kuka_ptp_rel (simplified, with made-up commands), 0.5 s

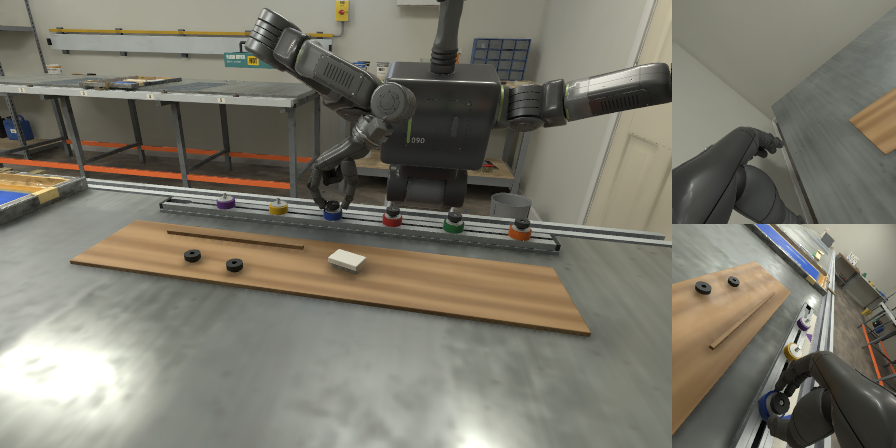R joints 135 27 -119 109 -80 104 -19, 473 -197 46, 0 0 -100, 1 -100 0, 30, tips 15 25 124, 24 69 125, 7 70 125, -10 42 59, -22 41 53. L joints 137 60 -71 85 87 -105 24, 503 384 333, 0 -1 -100, -100 0 0, 96, tips 15 12 123, 21 -106 124, 4 -106 125, -13 -107 122, -28 -104 102. Torso joints 133. Base. Camera 1186 -51 337, -89 -17 -42, -20 98 2

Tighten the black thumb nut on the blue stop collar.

R: PTP_REL {A1 4.44, A2 15.36, A3 -1.53, A4 18.72, A5 -25.79, A6 -19.11, A7 -43.55}
R: GRIP(30.3)
R: SET_index({index_x 0.0, index_y 1.3, index_z 0.0})
R: SET_ring({ring_x 0.1, ring_y -1.3, ring_z 6.0})
R: SET_little({little_x 0.0, little_y -0.4, little_z 3.7})
L: PTP_REL {A1 -0.15, A2 0.06, A3 -0.04, A4 0.00, A5 -0.01, A6 0.13, A7 -0.05}
